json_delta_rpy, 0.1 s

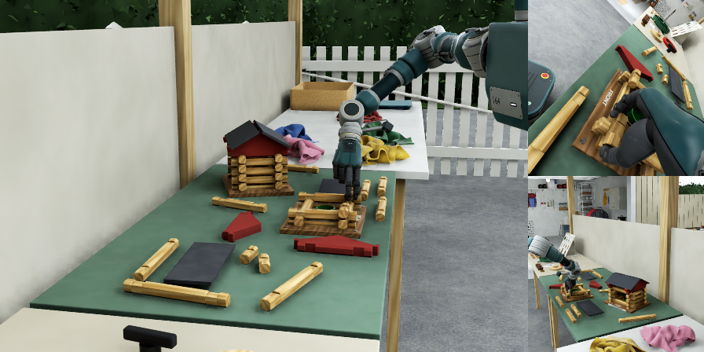R 337 -347 61, 2 1 -100, 30 95 1, 53, tips 15 12 124, 24 74 125, 6 87 126, -10 43 56, -22 42 51. Base. Camera 811 1352 524, -13 -96 -23, -99 14 -1

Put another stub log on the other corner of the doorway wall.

{"arm": {"position": {"x": -0.5, "y": -0.1, "z": 0.6}, "grip": 0.66, "index": {"index_x": 0.0, "index_y": 4.2, "index_z": 0.0}, "middle": {"middle_x": 0.5, "middle_y": 1.4, "middle_z": 0.0}, "ring": {"ring_x": 0.1, "ring_y": -0.6, "ring_z": 2.2}, "little": {"little_x": -0.2, "little_y": -0.5, "little_z": 1.5}}}
